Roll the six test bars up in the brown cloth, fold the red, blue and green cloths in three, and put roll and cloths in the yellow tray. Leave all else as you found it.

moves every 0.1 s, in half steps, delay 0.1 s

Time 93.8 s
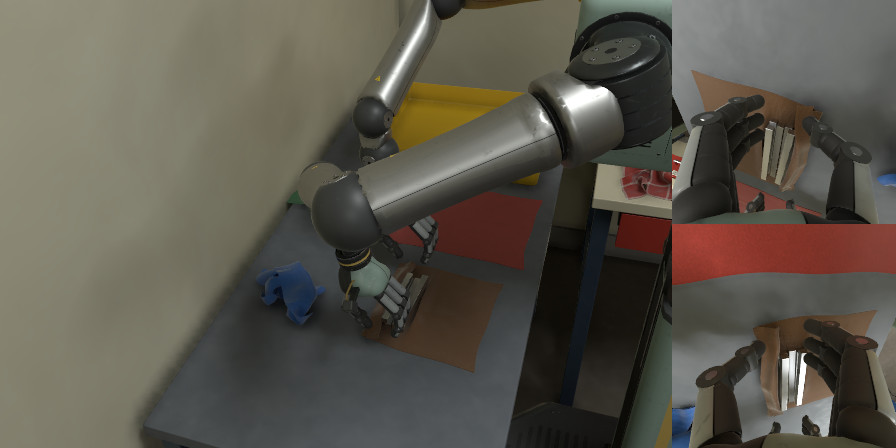C538 R521734525528595487589469467044t500469645i523531647m500531647r477531647e541621579 L503735478531595492411531532044t500531645i523469647m500469647r477469646e494628423

R459488481485504481500 L480486543498498473500e490482582
R457494479483504479500r500499500 L480492543498496473500e494486592
R463506480485502479500 L483504542498496475500e502500606
R467516482485502481500 L485514538498496477500e515514614
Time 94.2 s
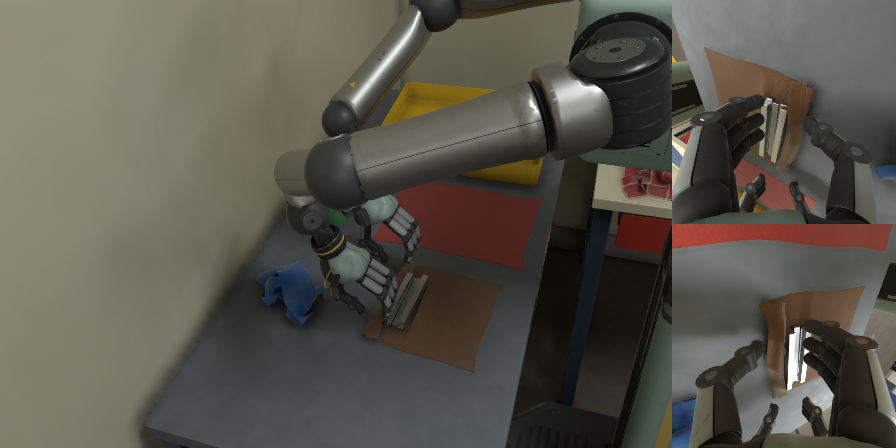C538 R511734520544586474581450470045t500468645i523531647m500531647r477531647e537624564 L498735488550586492419550529045t500532645i523469647m500469647r477469646e493625442

R476518486489504484500e494538390 L493518529497498481500
R480510488491502490500e502532407 L494512521498498488500
R489500494 L498504512
L501500504
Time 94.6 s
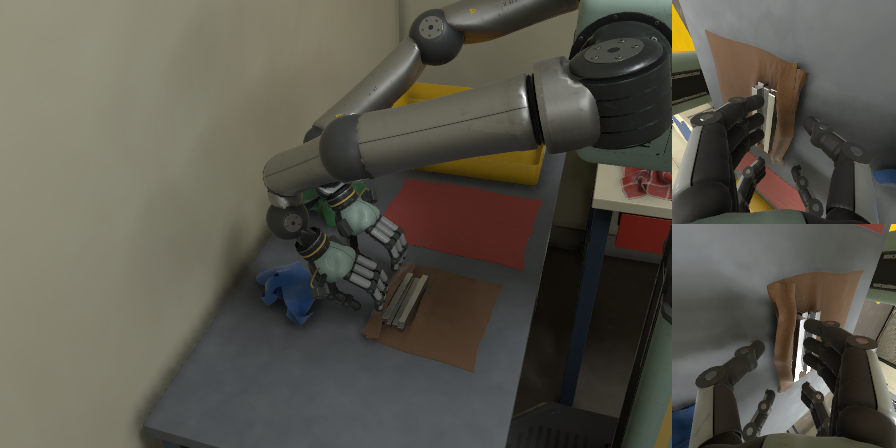C538 R507736517549581469577443472045t500468645i523531647m500531647r477530647e536630547 L496737492557582491423557528045t500532645i523469647m500469647r477469646e498629458

L504500499500500500500
hold
L504498501
hold
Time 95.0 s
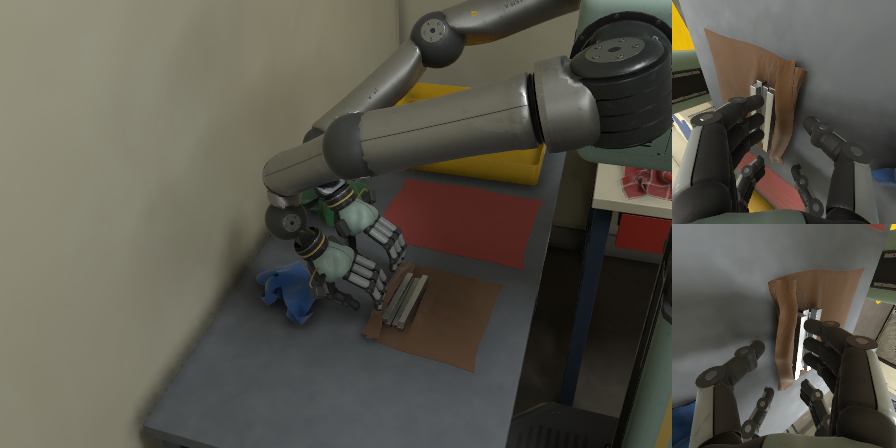C538 R507736518549582469577443472045t500468645i523531647m500531647r477530647e536630547 L496737492557581492423557528045t500532645i523469647m500469647r477469646e498629458

hold
R508498501 L507498497
hold
R508498499
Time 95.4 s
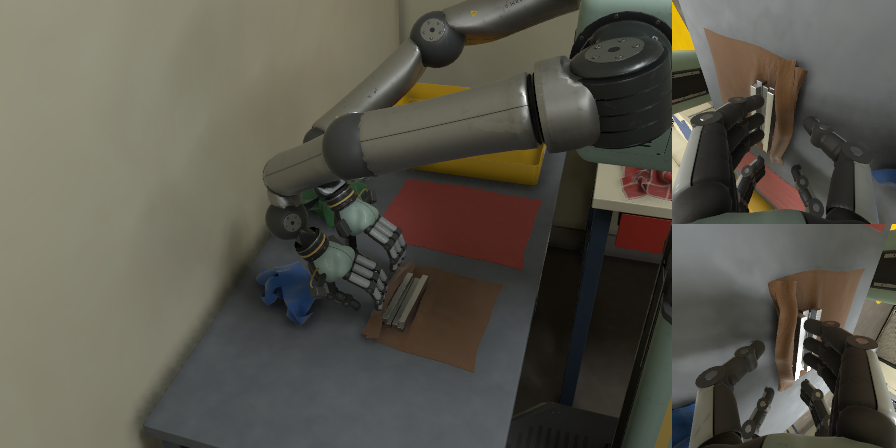C538 R507737518549582469577443472045t500468645i523531647m500531647r477530647e536630547 L497737492557581491423557528045t500532645i523469647m500469647r477469646e498629458

hold
hold
hold
R506500499 L508500499
R509504497 L510502502
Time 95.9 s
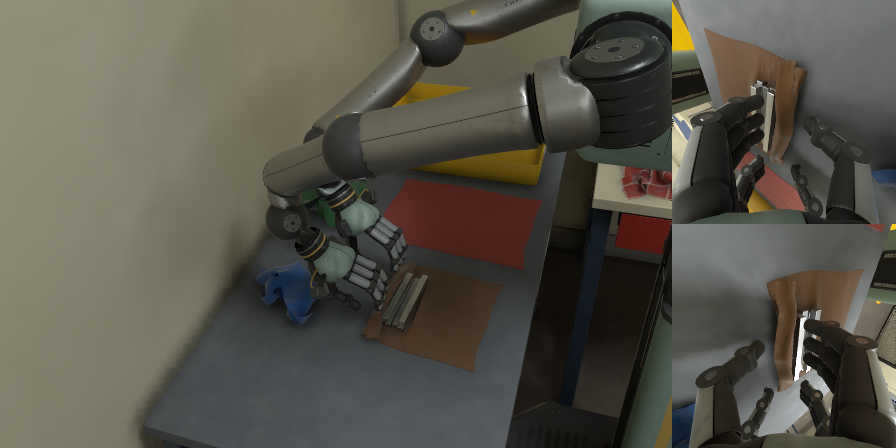C538 R507737517549582469577443472045t500468645i523531647m500531647r477530647e536630547 L497737492557581492423557528045t500532645i523469647m500469647r477469646e498630458

R513506494 L512506502
R514508492 L512510502
R514512492 L514512502
R514512492 L513510504
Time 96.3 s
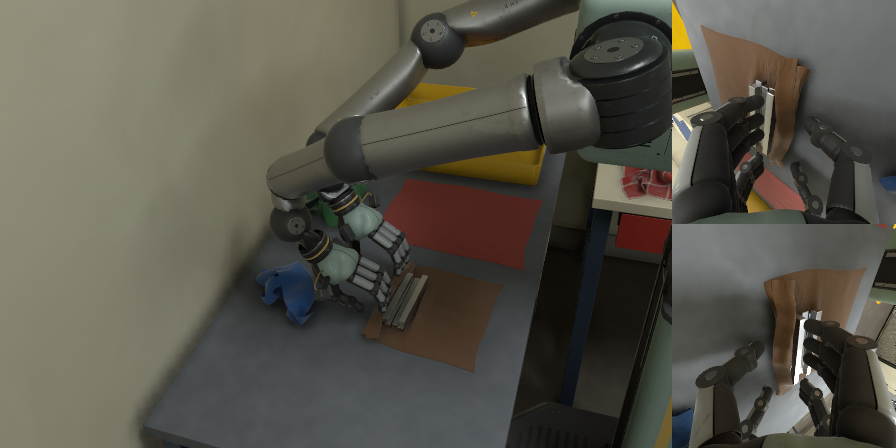C538 R509739516549582469577443472045t500468645i523531647m500531647r477530647e537632547 L499740493557581491423557528045t500532645i523469647m500469647r477469646e499631458

R515508492 L516506503
R520504491 L518504499
R522502492 L519502495
R522500492 L521500493
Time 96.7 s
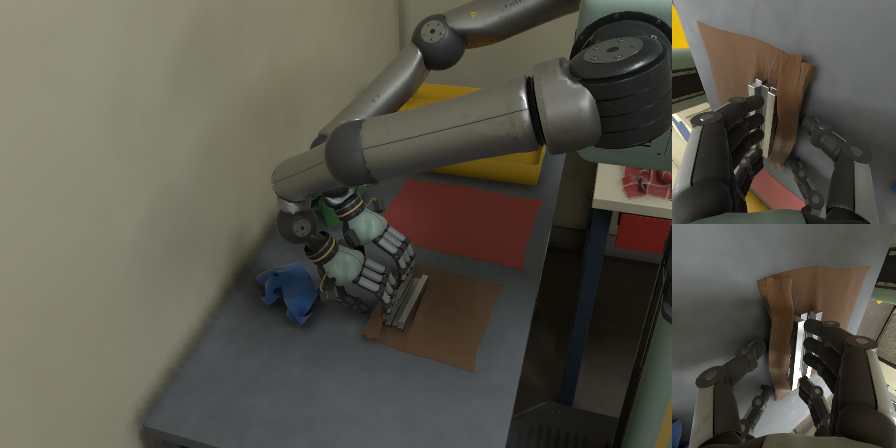C538 R512740514548582469577443472044t500469645i523531647m500531647r477530647e537632549 L502741493557582491423557528044t500531645i523469647m500469647r477469646e498632456

R519500495 L519500493t500502500
R515500496t500498501 L513500494
Rt500497501 L509500497t500503500
R508498499
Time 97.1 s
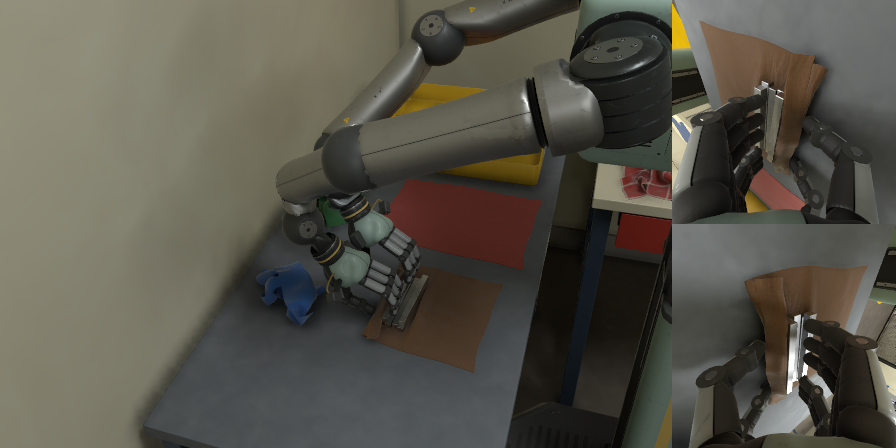C538 R514740513548582469578444472043t500469645i523531647m500531647r477530647e537632552 L504741492557582492423557528044t500531644i523469647m500469647r477469646e498632454

Lt500503501
R506500501t500497501
R506500501 Lt500503501
R510496500500500500500t500496501 L509496497502500502500
R514492498501502504500 L511492496503500505500t500504501
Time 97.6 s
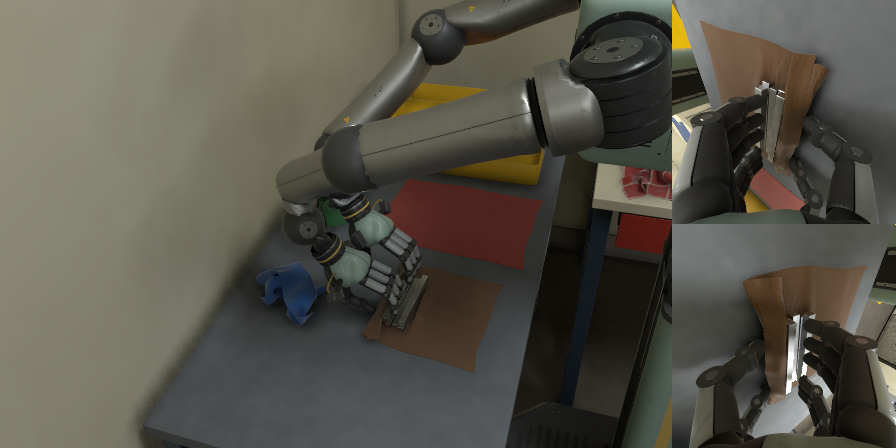C538 R514740513548582469578444472045t500468645i523531647m500531647r477530647e537631553 L504741492556582492422556528045t500532645i523469647m500469647r477469646e497631452

R515490496503502509500t500497500 L513488496503500509500
R512486498504500511500t500499500 L511486498504500511500t500499500
R512486498504500511500t500501499 L511486496504500511500
R513486496504500511500t500502500e506496534 L511486496504500511500
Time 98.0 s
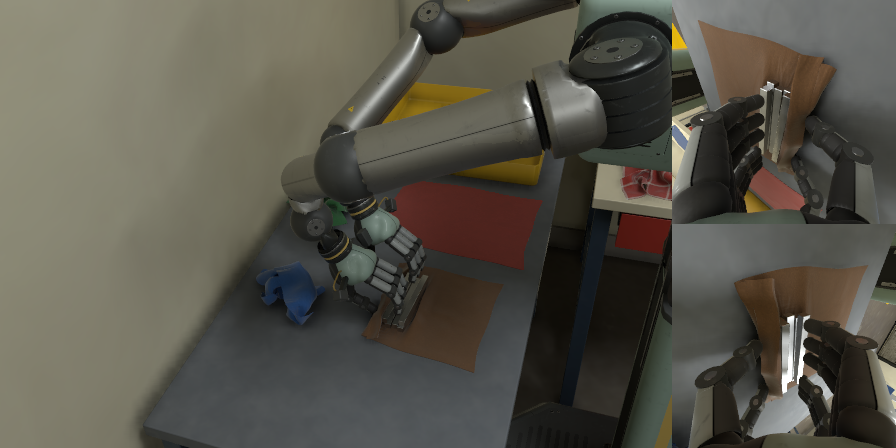C538 R516738512543586471581449470047t500466646i523531647m500531647r477530647e538628564 L506739492551586494419551529047t500534645i523469647m500469647r477469646e495629443

hold
Rt500501500 L504496501502500502500
hold
L502498500
